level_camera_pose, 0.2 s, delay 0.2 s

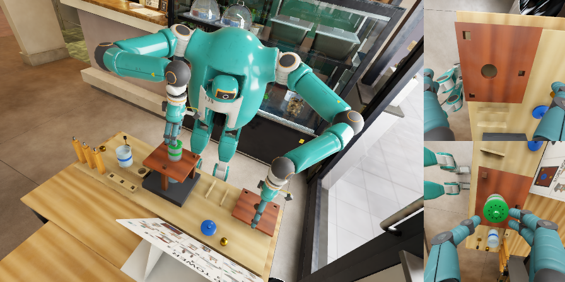R -59 477 531, 0 100 -1, -19 -1 -98, 49, tips 0 -33 145, 12 32 146, -12 33 147. L 298 680 406, 0 100 0, -43 0 -90, 126, tips 0 100 127, 12 -100 131, -12 -98 131. Base. Camera 751, 10 67 74, 99 -15 0
R485619383500600499481499402049t500500500i500500500m500500500 L575670352500600500457500410126t500500500i500500500m500500500 B500500500

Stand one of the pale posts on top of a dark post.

R469621383513599493476496403050t500499500i500501500 L574670352m500498498
